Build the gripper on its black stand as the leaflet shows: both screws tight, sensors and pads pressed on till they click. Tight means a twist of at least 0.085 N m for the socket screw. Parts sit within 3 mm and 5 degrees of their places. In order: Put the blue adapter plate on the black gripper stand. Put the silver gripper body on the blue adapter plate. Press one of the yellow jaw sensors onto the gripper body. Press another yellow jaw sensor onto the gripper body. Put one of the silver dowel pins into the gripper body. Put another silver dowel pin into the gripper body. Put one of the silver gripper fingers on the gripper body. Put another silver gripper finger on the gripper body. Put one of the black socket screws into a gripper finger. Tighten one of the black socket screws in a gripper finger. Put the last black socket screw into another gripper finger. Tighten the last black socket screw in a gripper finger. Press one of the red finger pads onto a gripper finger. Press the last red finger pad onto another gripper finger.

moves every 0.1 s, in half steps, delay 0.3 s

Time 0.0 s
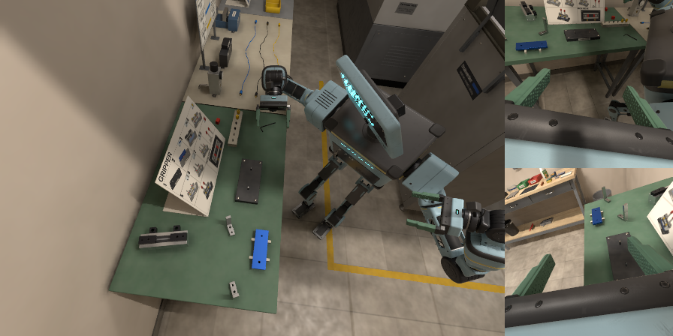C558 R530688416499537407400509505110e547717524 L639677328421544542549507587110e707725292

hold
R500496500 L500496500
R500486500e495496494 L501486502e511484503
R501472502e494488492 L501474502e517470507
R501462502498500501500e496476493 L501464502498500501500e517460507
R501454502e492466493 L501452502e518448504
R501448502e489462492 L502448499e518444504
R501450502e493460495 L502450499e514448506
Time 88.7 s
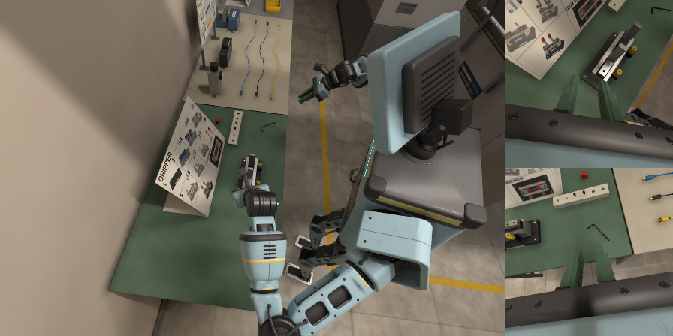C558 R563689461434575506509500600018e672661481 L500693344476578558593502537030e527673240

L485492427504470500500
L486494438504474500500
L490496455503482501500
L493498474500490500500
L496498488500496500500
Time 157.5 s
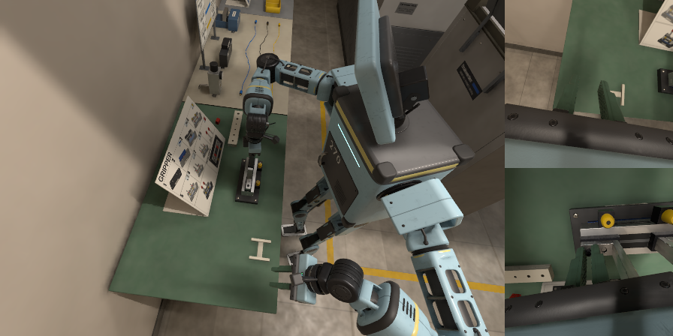C558 R512721403499600502496502400009e524663478 L525689273434574510515500599030e626656227

R498500501501608502500
R498500501501608502500
R498500501499608503500
R498500501499608503500e503502501
R498500501501610502500
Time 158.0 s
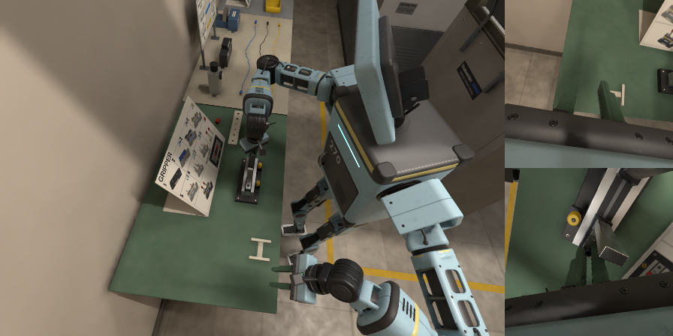C558 R512721402499600502412500452009e524665478 L525689273434574510515500599030e626656227

R498500501501610502500
R498500501501608502500
R498500501501608502500
R498500501501608502500
R498500501499606503500e501504502
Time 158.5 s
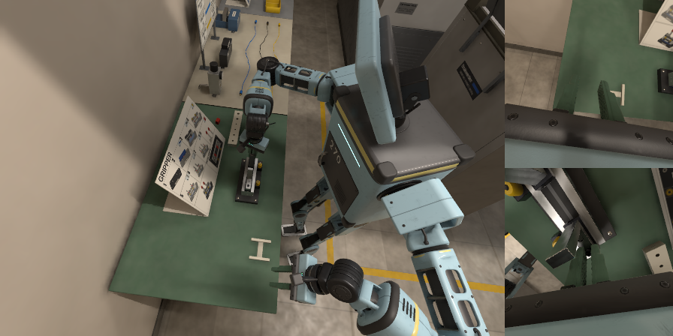C558 R512721402499600502414498551009e525667478 L525689273434574510515500599030e626656228

R498500501499606503500
R498500501501606502500
R498500501500606500500
R498500501500608500500
R498500501501610502500e502504499
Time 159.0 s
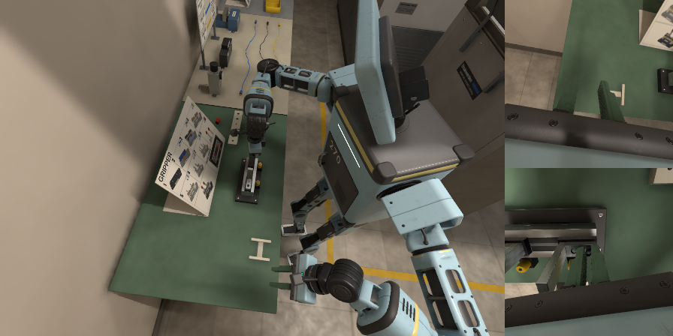C558 R512721402499600502499498600009e525670478 L525689273434574510515500599030e626656227

R498500501501608502500
R498500501501604502500
R498500501501590502500
R498500501501568502500
R498500501498538501500
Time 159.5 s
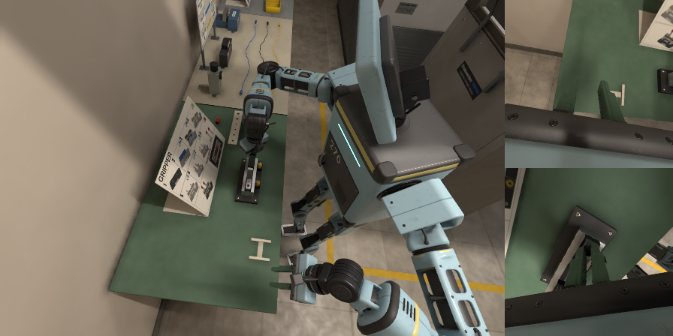C558 R512721402499600502585500553009e526672478 L525689273434574510515500599030e626656228

R498500501498512501500
hold
hold
R498500501500500500510
R498500501500500500506
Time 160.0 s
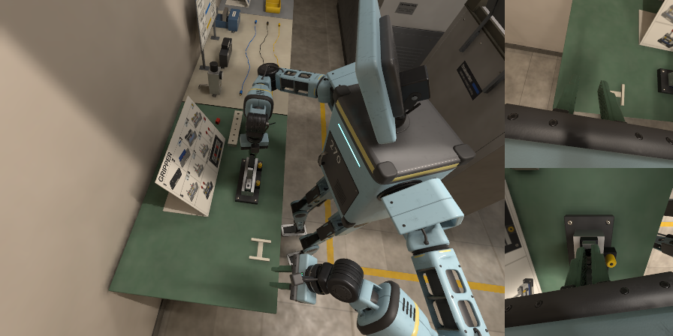C558 R512721402499600502599501513009e526674478 L525689273434574510515500599030e626656228

hold
hold
R500500500501484502500
R500500500500458500500
R500500500502430499500
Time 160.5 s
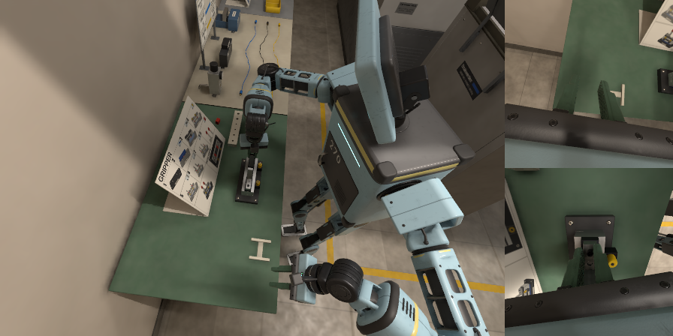C558 R511721403499600501599501512015e526674478 L525689273434574510515500599030e626656228

R500500500502408499500e496486502
R500500500500396500500
R500500500499394498500
R502502499501392497500
R500500500500394500500
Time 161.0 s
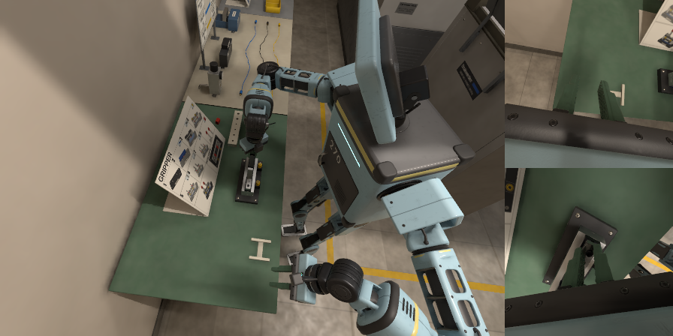C558 R511721403499600502575500566015e526672478 L525689273434574510515500599030e626656228

R500498500500392500500e497484504
R500498500500392500500
R500500500499392498500
R500502500501392497500
R500500500500392500500
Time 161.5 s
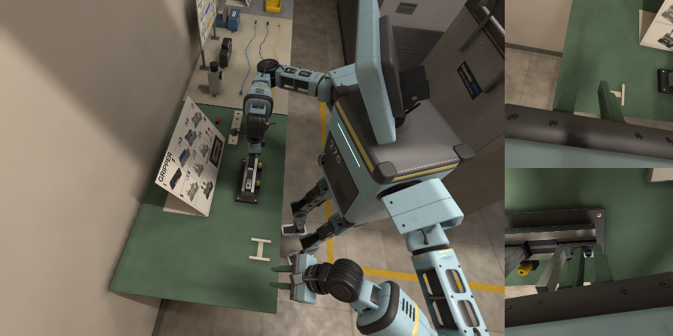C558 R511721403499600502482498598015e526670478 L525689273434574510515500599030e626656228

R500498500500394500500e498488501
R500500500500392500500
R499500498499392498500
R500500500499392498500
R500500500500394500500e497488499
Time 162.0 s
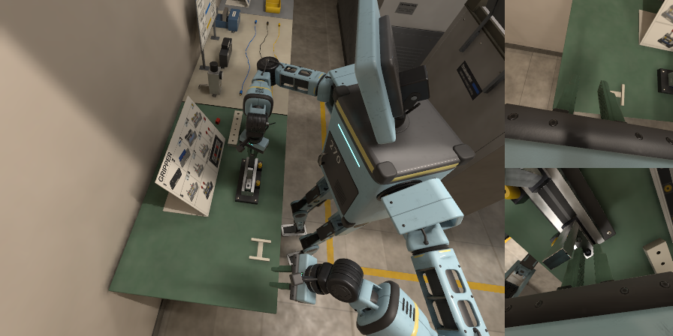C558 R511721403499600502407498536015e525667478 L525689273434574510515500599030e626656228

R500500500500394500500
R500500500502392499500
R500500500502392499500
R500500500499392498500
R500500500499392498500e498488501
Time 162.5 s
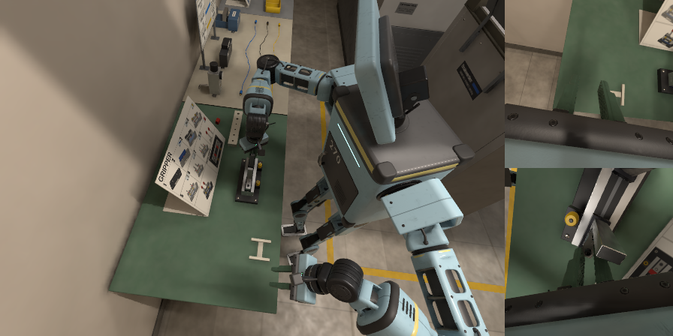C558 R511721403499600502421500439015e525665478 L525689273434574510515500599030e626656228

R500500500500392500500
R502498499500392500500
R500498500502392499500
R500500500502392499500
R500500500500392500500e499490498
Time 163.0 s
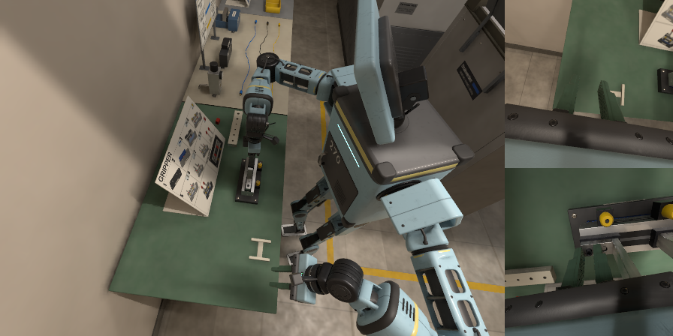C558 R512721403499600502512502401015e524663478 L525689273434574510515500599030e626656227

R500500500500402500500
R500500500500420500500
R500502500501446497500
R500500500500476500500
hold
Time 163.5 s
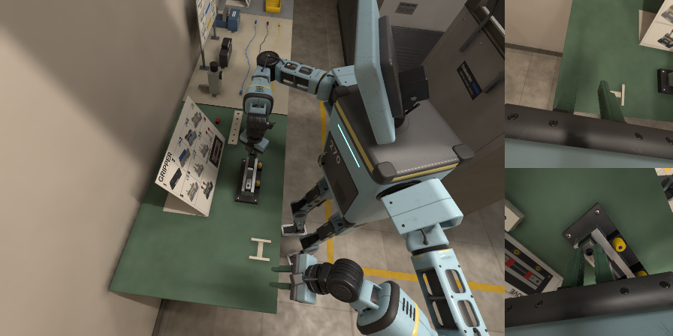C558 R512721403498600502589502454015e524661478 L525689273434574510515500599030e626656228

R500500500500500500500
R500500500500502500485
hold
R500500500500500500500
hold
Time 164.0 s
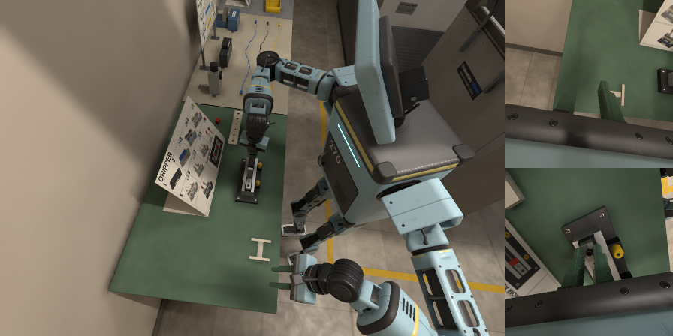C558 R512721403499600502595502470015e524661478 L525689273434574510515500599030e626656227

hold
hold
R498500501500528500500
R498500501500558500500
R498500501500582500500
R498500501500598500500e500500500
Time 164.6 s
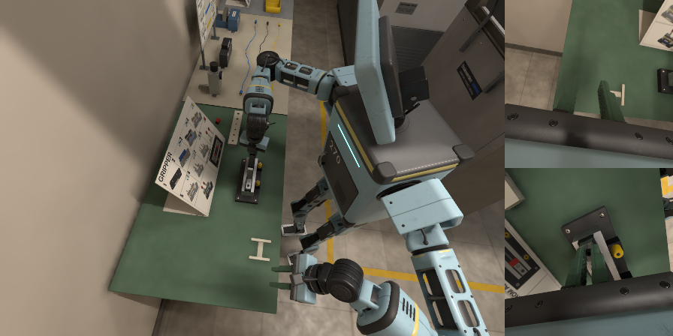C558 R512721403499600502594502467009e524661478 L525689273434574510515500599030e626656227

R498500501501606502500
R498500501501608502500
R498500501499608503500
R498500501498608501500
R498500501500606500500
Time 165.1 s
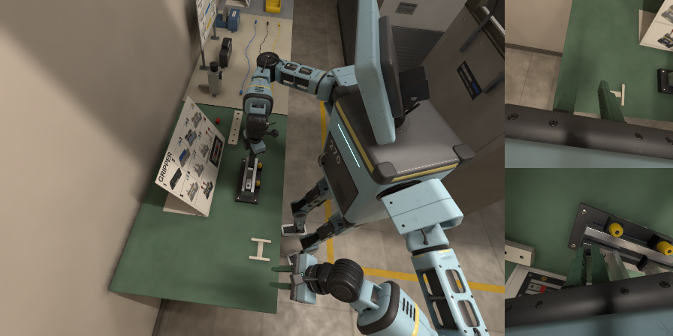C558 R512721403499600502536502407009e524662478 L525689273434574510515500599030e626656227

R498500501501608502500e500502500
R498500501501606502500
R498500501501606502500
R498500501499608503500
R498500501499608503500
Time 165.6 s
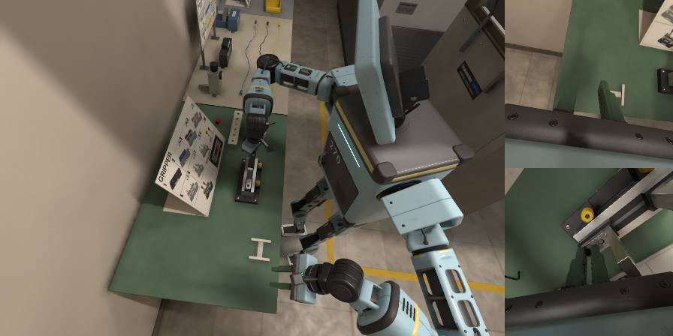C558 R512721403499600502439501421009e524664478 L525689273434574510515500599030e626656228

R498500501501608502500e500502500
R498500501501608502500
R498500501501608502500
R498500501499608503500
R498500501499606503500
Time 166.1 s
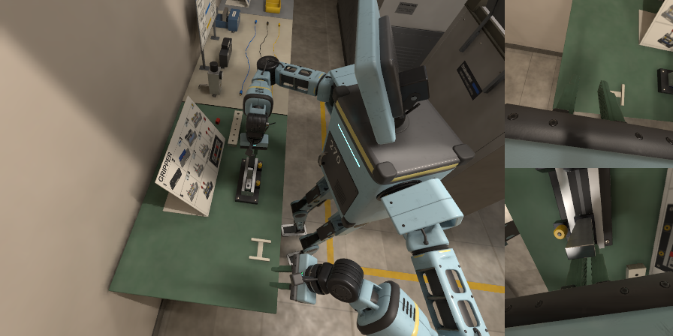C558 R512721403499600502401499512009e525666478 L525689273434574510515500599030e626656228

R498500501501608502500
R498502501500608500500e500504500
R498502501501606502500
R498502501501608502500
R498502501501608502500
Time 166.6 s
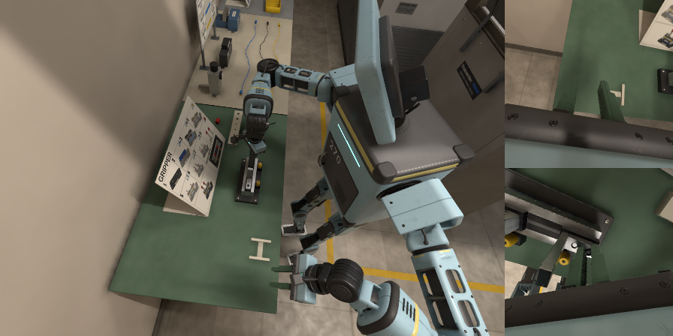C558 R512721403499600502459498591009e525669478 L525689273434574510515500599030e626656228

R498502501499608503500
R498502501499608503500
R498502501500606500500e502504499
R498502501500604500500
R498502501501590502500
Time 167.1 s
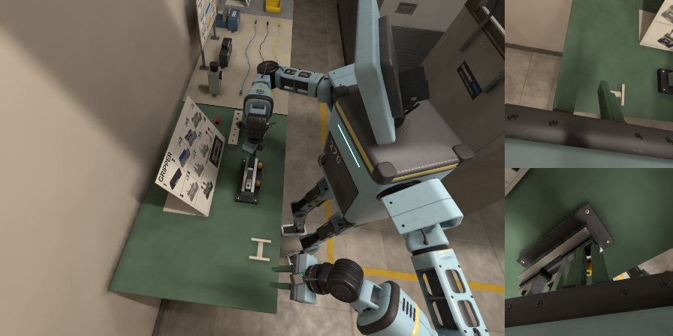C558 R512721402499600502557499582009e526672478 L525689273434574510515500599030e626656227

R498502501501570502500
R498502501500540500500
hold
hold
R498502501500498500510
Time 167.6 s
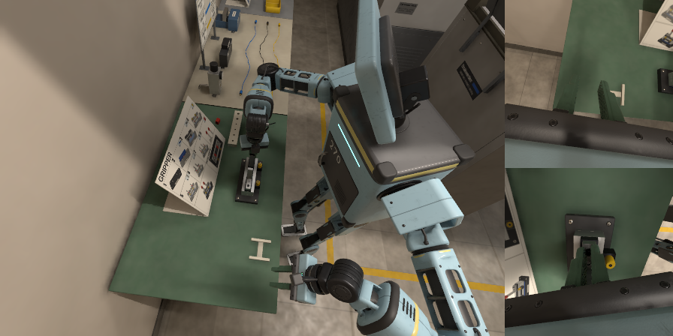C558 R512722402499600502599501515009e526674477 L525689273434574510515500599030e626656228

R498502501500498500506
hold
hold
R503498501500496500500
R500500500500474500500
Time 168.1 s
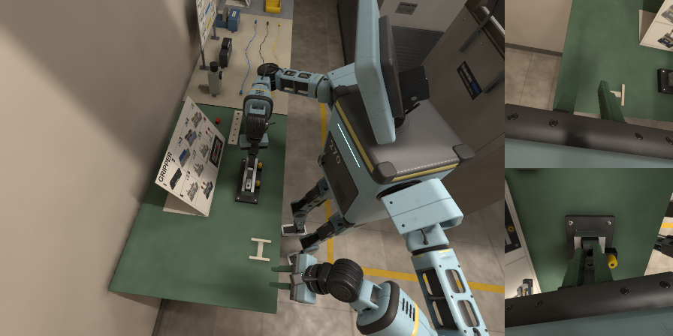C558 R511722403499600502599501514015e526674477 L525689273434574510515500599030e626656228

R500500500500444500500
R500500500500418500500
R500500500500402500500e496486502
R500500500500396500500
R500498500500392500500
